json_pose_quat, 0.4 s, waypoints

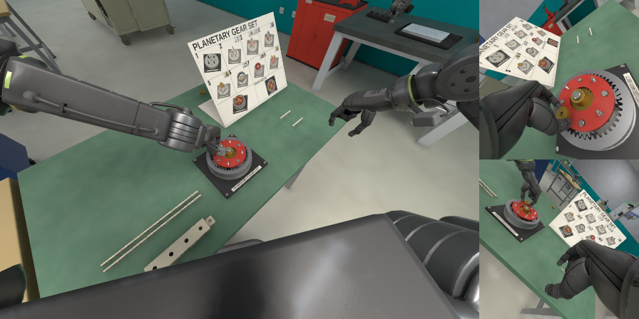R 352 -340 182, 1 0 -100, 82 58 1, 25, tips 12 13 105, 12 66 106, 5 36 62, -9 33 55, -18 33 50. L 430 -6 82, 0 1 -100, -88 47 1, 10, tips 14 -23 104, 13 -56 105, 5 -36 56, -8 -34 50, -18 -33 45. Base. Head -13 57. Camera 121 -16 485, 53 -12 -84, -22 -98 0
{"right": {"position": [0.352, -0.340, 0.182], "rotation": [0.003, 0.460, 0.888, 0.002], "gripper": 0.025, "thumb": [0.012, 0.013, 0.105], "index": [0.012, 0.066, 0.106], "middle": [0.005, 0.036, 0.062], "ring": [-0.009, 0.033, 0.055], "little": [-0.018, 0.033, 0.050]}, "left": {"position": [0.430, -0.006, 0.082], "rotation": [0.001, -0.516, 0.857, 0.006], "gripper": 0.010, "thumb": [0.014, -0.023, 0.104], "index": [0.013, -0.056, 0.105], "middle": [0.005, -0.036, 0.056], "ring": [-0.008, -0.034, 0.050], "little": [-0.018, -0.033, 0.045]}, "base": [0.000, 0.000, 0.000], "head": [-0.218, 0.993]}

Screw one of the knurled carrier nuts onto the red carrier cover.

{"right": {"position": [0.352, -0.341, 0.181], "thumb": [0.013, 0.014, 0.105], "index": [0.012, 0.065, 0.106], "middle": [0.005, 0.037, 0.062]}, "left": {"position": [0.429, -0.006, 0.082], "rotation": [-0.002, -0.196, 0.981, 0.004], "gripper": 0.000, "thumb": [0.014, -0.037, 0.101], "index": [0.015, -0.040, 0.100], "middle": [0.005, -0.037, 0.054], "ring": [-0.008, -0.035, 0.048], "little": [-0.018, -0.034, 0.044]}, "base": [0.000, 0.000, -0.001], "head": [-0.215, 0.992]}
